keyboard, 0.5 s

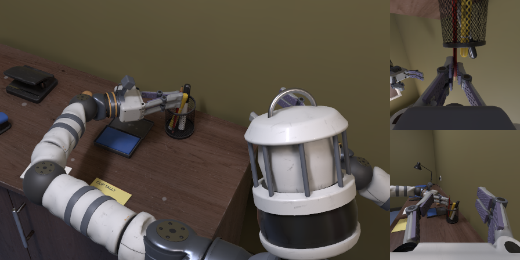R 201 813 852, -70 -9 70, 71 0 71, 86. L -9 929 998, 94 11 32, -31 -6 95, 6. Camera 1799, 3 72 69, 100 -5 0

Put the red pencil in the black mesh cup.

L> z14
